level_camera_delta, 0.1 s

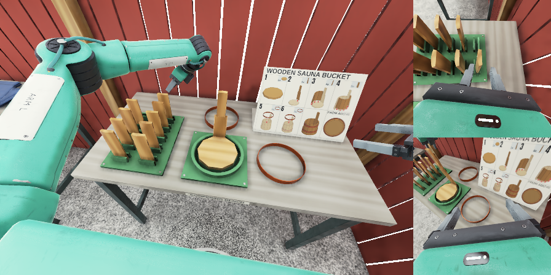R 449 325 301, -44 54 72, 86 1 52, 110. L -154 376 643, -61 77 17, 33 5 94, 38. Base. Camera 1389, 0 74 67, 100 0 0

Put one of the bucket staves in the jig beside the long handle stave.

R500500500 L489512501500483500500 B500500500
